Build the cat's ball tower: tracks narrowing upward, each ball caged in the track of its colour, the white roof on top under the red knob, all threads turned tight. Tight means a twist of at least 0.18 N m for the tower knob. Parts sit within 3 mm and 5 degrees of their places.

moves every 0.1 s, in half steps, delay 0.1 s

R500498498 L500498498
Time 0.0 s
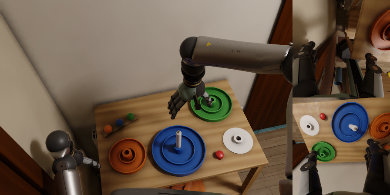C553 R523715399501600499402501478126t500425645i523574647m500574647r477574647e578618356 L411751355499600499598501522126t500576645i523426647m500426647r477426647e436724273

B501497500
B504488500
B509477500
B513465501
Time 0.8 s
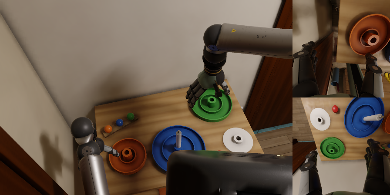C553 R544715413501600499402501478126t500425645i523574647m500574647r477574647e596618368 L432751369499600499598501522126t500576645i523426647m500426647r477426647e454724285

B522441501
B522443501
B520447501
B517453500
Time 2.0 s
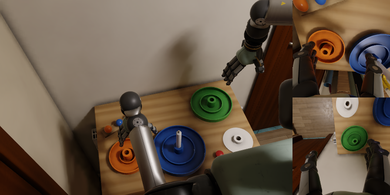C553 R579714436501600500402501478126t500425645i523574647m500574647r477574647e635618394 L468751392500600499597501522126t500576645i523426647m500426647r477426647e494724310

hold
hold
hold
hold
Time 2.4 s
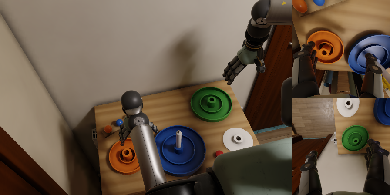C553 R581715437501600499402500478126t500425645i523574647m500574647r477574647e635618394 L469751393499600499598501522126t500576645i523426647m500426647r477426647e494724311

hold
E504501
E524508
E555518
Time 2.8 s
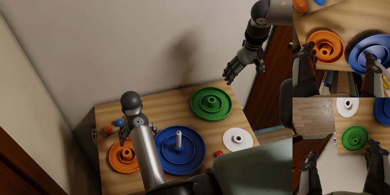C553 R580715436501600499402501478126t500425645i523574647m500574647r477574647e635618394 L469751392499600499598501522126t500576645i523426647m500426647r477426647e494724310

E586529
E606535
E606536
E587529
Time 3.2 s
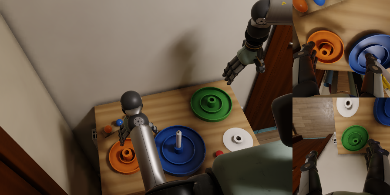C553 R580715436501600499402501478126t500425645i523574647m500574647r477574647e635618394 L469751392499600499598501522126t500576645i523426647m500426647r477426647e494724310

E553518
hold
hold
hold
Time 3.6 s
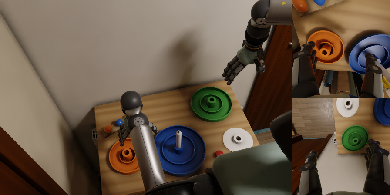C553 R580715436501600499402501478126t500425645i523574647m500574647r477574647e635618394 L469751392499600499598501522126t500576645i523426647m500426647r477426647e494724310

hold
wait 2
R492502486500484500500t500502500i500498500m500498500r500498500 L461494517509536516500t500498500i500502500m500502500r500502500
R481504473500466500500t500505500i500495500m500495500r500495500 L422488537517574532500t500494500i500506500m500506500r500506500
R468506462500460500500t500508500i500492500m500492500r500492500 L407480540515590538500t500491500i500509500m500509500r500509500
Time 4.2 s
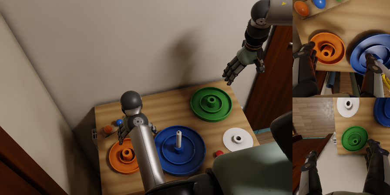C553 R580715436501600499403500476126t500425645i523574647m500574647r477574647e635618394 L468751393498600500598502518126t500576645i523426647m500426647r477426647e492723310

R463508452500456500500t500510500i500490500m500490500r500490500 L405474539508594543500t500490500i500510500m500510500r500510500
R458510445502454501500t500510500i500489500m500489500r500489500 L412470536502592547500t500490500i500510500m500510500r500510500
R453510440502454501500t500508500i500489500m500489500r500489500 L417468534493592549500t500492500i500510500m500510500r500510500
R451512439500452500500t500507499i500489499m500489499r500489499e466494504 L424464531487592552500t500493500i500511500m500511500r500511500
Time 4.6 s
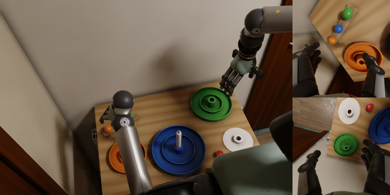C553 R572717426501600500417500444108t500435646i523562647m500562647r477562647e633617394 L445746403471594520578535448108t500564645i523438647m500438647r477438647e481722309

R452512439500450500500t500506499i500489499m500489499r500489499e461492504 L429464529481590551500t500494500i500511500m500511500r500511500
R452512439500450500500t500506500i500489500m500489500r500489500 L435466526474588552500t500494500i500511500m500511500r500511500
R453512440499452502500t500507499i500494500m500494500r500494500 L442468523469586552500t500493500i500511500m500511500r500511500
R454512438499452502500t500509499i500494500m500494500r500494500 L452468521465584551500t500492499i500510500m500510500r500510500
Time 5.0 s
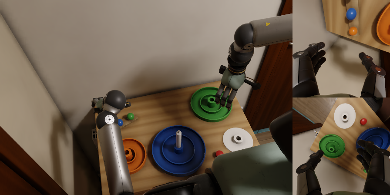C553 R563720415501600500440501420090t500442645i523550646m500550646r477550646e625616395 L430739410456584531519542411091t500558646i523450647m500450647r477450647e464715308

R452512437500450500500t500510500i500495500m500495500r500495500 L457470520459584550500t500491499i500505500m500505500r500505500
R454512438500450500500t500510500 L464474519454582550500t500490500i500504500m500504500r500504500
R455512441500452500500t500501500 L470480518453578547500t500490500
R458510443499456502500t500504500i500496500m500496500r500496500e452496496 L475484516450576545500t500499500i500503500m500503500r500503500
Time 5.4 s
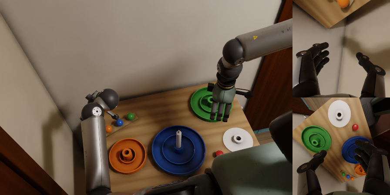C553 R550723400501600500479500402072t500452645i523542646m500542646r477542646e616616395 L418732416447575539442501419071t500548645i523459647m500459647r477459647e447703309

R464508450499458502500t500499500i500499500m500499500r500499500 L481486517445576545500i500501500m500501500r500501500e447426530
R471508457500458500500t500504500 L489488519444578544500t500499500e457428533
R479506468502464501500i500499500m500499500r500499500 L498494515444574535500t500496500e478450536
R489502483501478503500t500508500i500497500m500497500r500497500 L525522496443562512500i500502500m500502500r500502500e515488552
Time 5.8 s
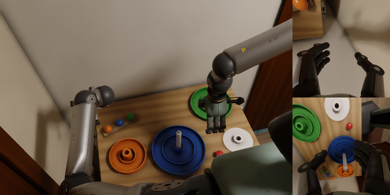C553 R542725389501600500512500401069t500454645i523540646m500540646r477540646e605615394 L413730420444573540417451473067t500546645i523461647m500461647r477461647e435688314

Rt500502500i500501500m500501500r500501500 L554544477443548487500t500499500i500499500m500499500r500499500e533494568
L563534485460532482500t500498500i500499500m500499500r500499500e509458562
L541514488477514487500e475418541
R502500496500500500500 L514510478485502490500e471424520
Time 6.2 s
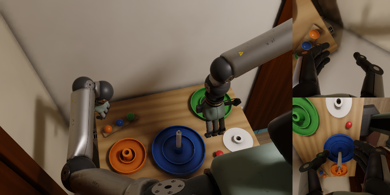C553 R540726387500600500522500402064t500458645i523540647m500540647r477540647e604615394 L421737418460587529416452525063t500543645i523461647m500461647r477461647e437682325

L508508477488502489500e486456513
L514508483490504490500e498478515
R504498497 L520506488490504492500e504482518
L521504491490504492500e503476520
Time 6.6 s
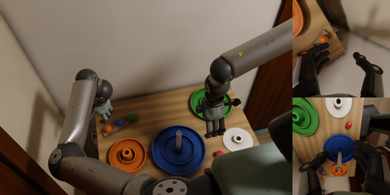C553 R540726387500600500522500402065t500458645i523541646m500541646r477541646e603615394 L424740414467592521414461532063t500542645i523461647m500461647r477461647e432671328

L521506491489504491500e503474520
L520506488489506491500e502478517
L530508482484510487500e503470520
L554512468472520473500e508448534
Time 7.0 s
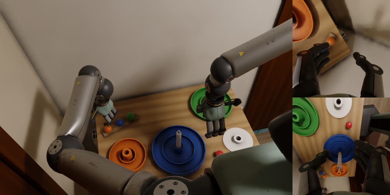C553 R540726387500600500522500402065t500458645i523541646m500541646r477541646e604615394 L428742412473595515413469538063t500542645i523461647m500461647r477461647e432666331

L570512468465538465500e519434552
L566512496470564467500e535434565
L552516531484586475500e552446575
L533530560499598486500e565470573
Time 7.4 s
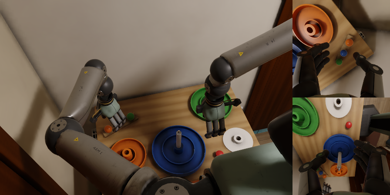C553 R540726387500600500522500402065t500458645i523541646m500541646r477541646e604615394 L441745407496600498425498566063t500541645i523461647m500461647r477461647e435654340

L519546565508588493500e567504565
L503564545506556501500
L494566519504524505500
L495538504503506504500
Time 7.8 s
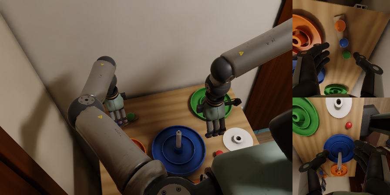C553 R540726387500600500522500402065t500458645i523541646m500541646r477541646e604615394 L445755420502600499475501597063t500541645i523461647m500461647r477461647e449652353

hold
L503498495
hold
hold
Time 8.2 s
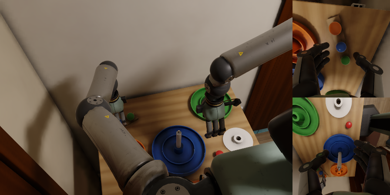C553 R540726387500600500522500402065t500458645i523541646m500541646r477541646e604615394 L443760421500600500478500598063t500541645i523461647m500461647r477461647e451655354

hold
L506498497
R505498498 L507496495
L506496494
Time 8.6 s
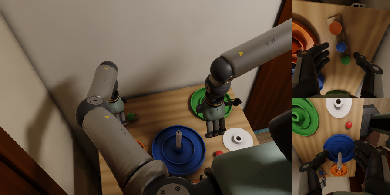C553 R540726387500600500522500402065t500458645i523541646m500541646r477541646e604615394 L444760421500600500478500598063t500541645i523461647m500461647r477461647e451655354

hold
hold
R508506518 L498516499t500499500i500501500m500501500r500501500
R514516544 L493532501t500495500i500505500m500505500r500505500
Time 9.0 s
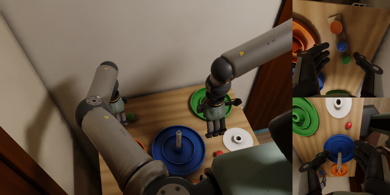C553 R541726387500600500522500402065t500458645i523541646m500541646r477541646e604615394 L444760421500600500478500598063t500541645i523461647m500461647r477461647e451655354

R520526568 L496536500t500492500i500508500m500508500r500508500
R523534582 L500532500t500489500i500511500m500511500r500511500
R526538590 L501524498t500488500i500512500m500512500r500512500
R528536593 L502514496t500488500i500512500m500512500r500512500
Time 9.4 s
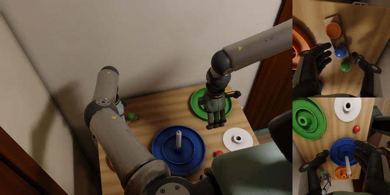C553 R544732401500600500522500402065t500458645i523541646m500541646r477541646e607619395 L443768421500600500478500598050t500535645i523468647m500468647r477468647e456661356

R528538593 L503504495t500487500i500512500m500512500r500512500
R527536592 Lt500496499i500502499m500502499r500502499
R527538592e485550506 Lt500494498i500502499m500504499r500502499
R527540592503500499500e485562506 Lt500490496i500502498m500507497r500502498
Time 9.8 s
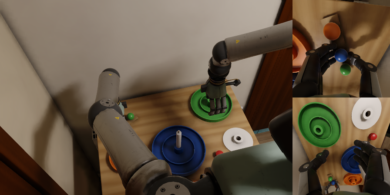C553 R549740422500600499522499402065t500458645i523541646m500541646r477541646e607626397 L443770422500600500478500598032t500526646i523480647m500476648r477480647e457662357

R525548587e476576503 Lm500509497
R521552573e468574496 L503492495t500489497i500505499m500511497r500505499
R518552551e466568495 L507476492500502500500t500491497m500512497
R511544529e469556494 L511460488497504501500
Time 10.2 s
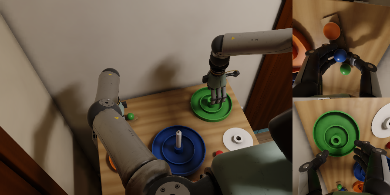C553 R554751441500600499522499403065t500458645i523541646m500541646r477541646e603640397 L443770422500600500478500598031t500523644i523482645m500474647r477482645e456662356

R503526511 L531452474493508501500m500513497
L553456458491510500500t500491498m500514497r500502500
L569466449489514499500
L578480442487514499500
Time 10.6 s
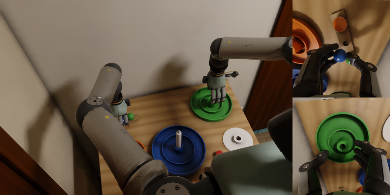C553 R555757445500600500522500403065t500458645i523541646m500541646r477541646e600647397 L449761417500600496483504599030t500522644i523485645m500474647r477484645e450655353

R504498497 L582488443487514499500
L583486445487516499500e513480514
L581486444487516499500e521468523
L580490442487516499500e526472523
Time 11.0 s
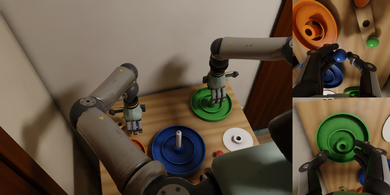C553 R555757445500600500522500403065t500458645i523541646m500541646r477541646e600647397 L466758405499599487494513599030t500523645i523485645m500475648r477484645e448652353

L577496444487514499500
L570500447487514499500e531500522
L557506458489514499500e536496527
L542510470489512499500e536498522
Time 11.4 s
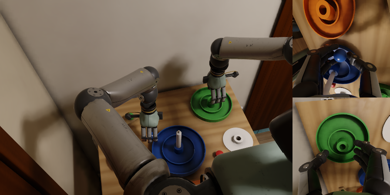C553 R555757445500600500522500403065t500458645i523541646m500541646r477541646e600647397 L483757394497598478506522597030t500523645i523485645m500475648r477484645e452648357

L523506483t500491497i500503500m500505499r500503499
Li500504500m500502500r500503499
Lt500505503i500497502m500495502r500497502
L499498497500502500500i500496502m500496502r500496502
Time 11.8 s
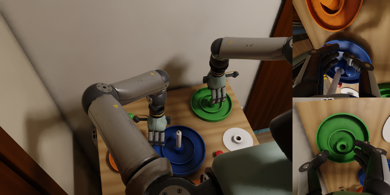C553 R555757445500600500522500403065t500458645i523541646m500541646r477541646e600647397 L488759390497596474511527596006t500512641i523487645m500487645r477487645e456647359

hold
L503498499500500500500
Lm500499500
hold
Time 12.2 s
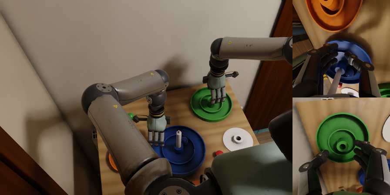C553 R555757445500600500522500403065t500458645i523541646m500541646r477541646e600647397 L488759390497596474512527596016t500518645i523483647m500484646r477483647e456647359

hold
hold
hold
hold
